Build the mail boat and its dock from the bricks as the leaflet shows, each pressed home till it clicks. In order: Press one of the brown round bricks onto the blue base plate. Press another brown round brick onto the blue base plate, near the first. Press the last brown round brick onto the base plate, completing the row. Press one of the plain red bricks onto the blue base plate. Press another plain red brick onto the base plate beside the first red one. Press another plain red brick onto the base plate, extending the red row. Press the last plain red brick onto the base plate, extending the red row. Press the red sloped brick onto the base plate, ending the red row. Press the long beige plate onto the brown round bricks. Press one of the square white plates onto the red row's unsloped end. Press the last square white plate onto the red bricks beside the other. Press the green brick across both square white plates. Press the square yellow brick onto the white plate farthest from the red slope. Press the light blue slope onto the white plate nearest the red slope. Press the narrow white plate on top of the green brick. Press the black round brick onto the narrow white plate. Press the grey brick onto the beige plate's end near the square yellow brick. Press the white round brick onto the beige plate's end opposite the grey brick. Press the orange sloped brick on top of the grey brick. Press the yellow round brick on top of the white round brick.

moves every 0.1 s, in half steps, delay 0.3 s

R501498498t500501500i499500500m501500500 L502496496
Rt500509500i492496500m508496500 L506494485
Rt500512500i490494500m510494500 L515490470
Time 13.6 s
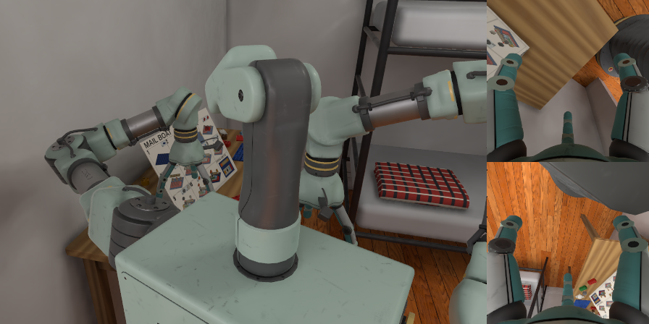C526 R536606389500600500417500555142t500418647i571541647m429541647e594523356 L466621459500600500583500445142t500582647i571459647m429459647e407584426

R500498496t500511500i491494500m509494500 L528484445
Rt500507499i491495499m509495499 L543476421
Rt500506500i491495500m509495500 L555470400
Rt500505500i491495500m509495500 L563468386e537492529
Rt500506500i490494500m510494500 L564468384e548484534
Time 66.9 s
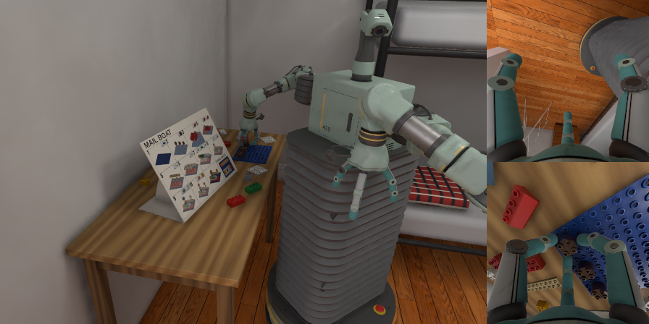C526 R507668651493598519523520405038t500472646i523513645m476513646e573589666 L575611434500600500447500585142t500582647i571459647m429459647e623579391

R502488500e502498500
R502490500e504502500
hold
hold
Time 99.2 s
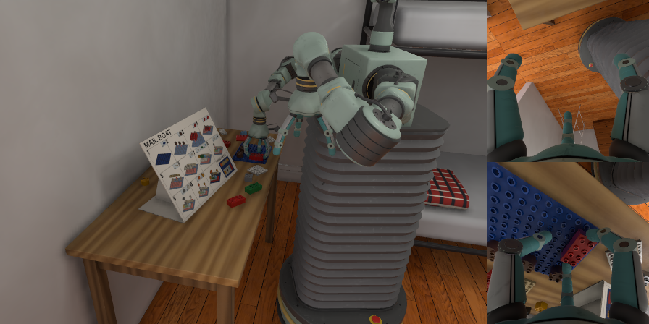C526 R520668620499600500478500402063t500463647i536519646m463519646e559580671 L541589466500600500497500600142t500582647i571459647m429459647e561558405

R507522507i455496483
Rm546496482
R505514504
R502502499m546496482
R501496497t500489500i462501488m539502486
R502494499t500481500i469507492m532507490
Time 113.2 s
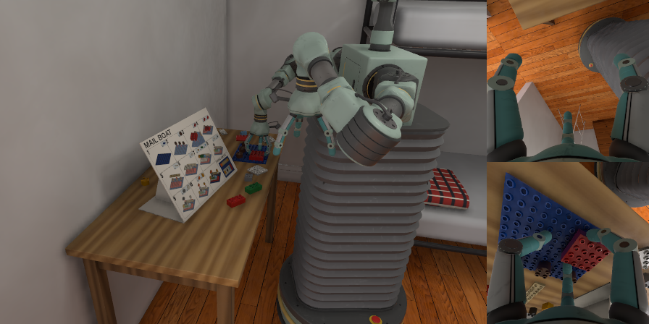C526 R522668627498600499479499402064t500463647i536520646m463520646e565577674 L541589466500600500497500600142t500582647i571459647m429459647e561558405

R500498496t500494500i459498485m542498484
R500494496t500485500i466503489m536503488
R499494498t500482500i471507492m530506491
R501494502i473507493m528506492
R504494502i474505494m526504493
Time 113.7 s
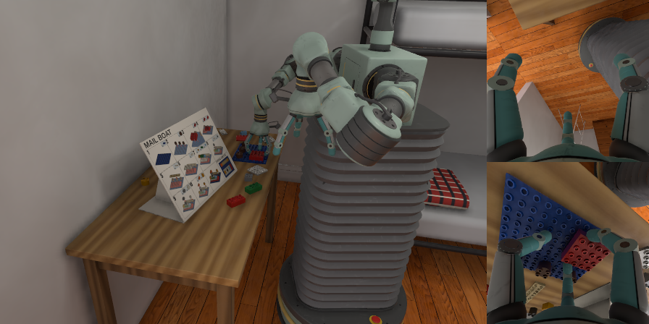C526 R522668627499600499479499402065t500461647i536521646m463521646e565577674 L541589466500600500497500600142t500582647i571459647m429459647e561558405

R505496504i475503494m526504493
R503496505i477501495m524502494
R504496507i479499496m522500495
R501496506i481498497m520498496
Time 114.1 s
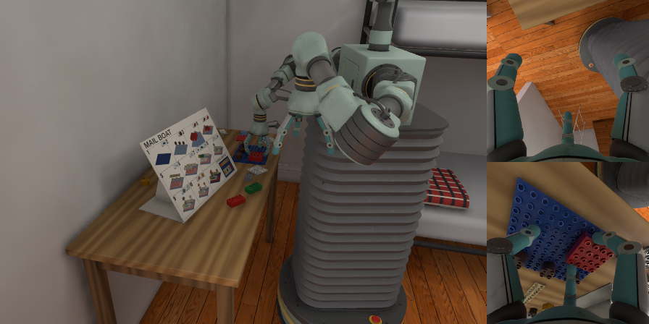C526 R521668627499600500479500402085t500444647i537532646m463531646e564577674 L541589466500600500497500600142t500582647i571459647m429459647e561558405

R501496506i482497497m518497497
R503496505i484496498m516497498
R503494505i486496498m514497498
Ri487495499m513496499
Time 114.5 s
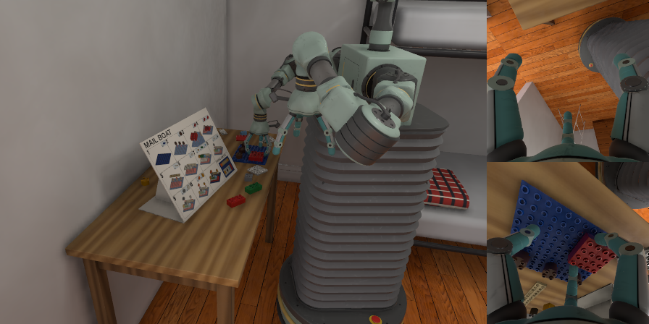C526 R522668628500600501479501402089t500444647i537535646m463534646e565577674 L541589466500600500497500600142t500582647i571459647m429459647e561558405

Rt500498500i491496500m508497500
Ri493497500m506497500
R502496499i496497500m504497500
Ri498498500m502498500
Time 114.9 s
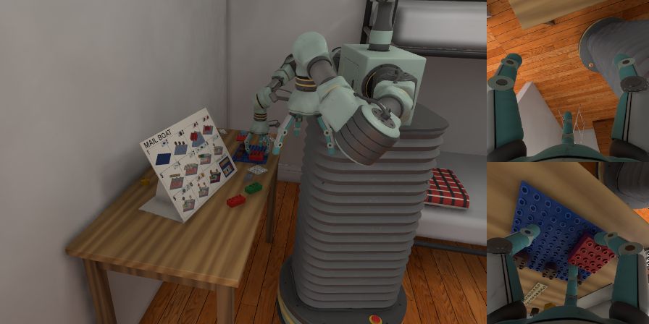C526 R522667629500600501479501402089t500444647i538534646m463534646e565577675 L541589466500600500497500600142t500582647i571459647m429459647e561558405

Ri500498500m500498500
Ri502499500m498499500
Ri504499500m496499500
Ri505500500m493497500
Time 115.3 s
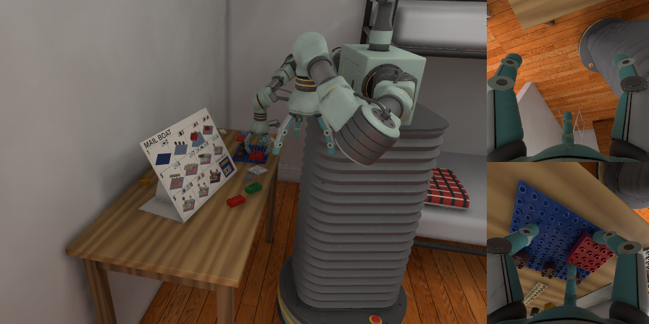C526 R522667629499600501479501402089t500442647i538531647m462531647e565577675 L541589466500600500497500600142t500582647i571459647m429459647e561558405

Ri509499500m491499500
Ri508499500m492500500
Ri506500500
hold
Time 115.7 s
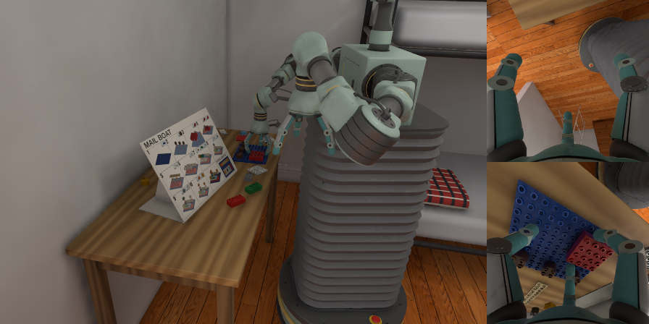C526 R522667629499600501479501402091t500442647i542530647m458529647e565576675 L541589466500600500497500600142t500582647i571459647m429459647e561558405

hold
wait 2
R502476499t500505500i497498500m504498500
R499456491500498500500
R492436463500492500500i497498500e475474494
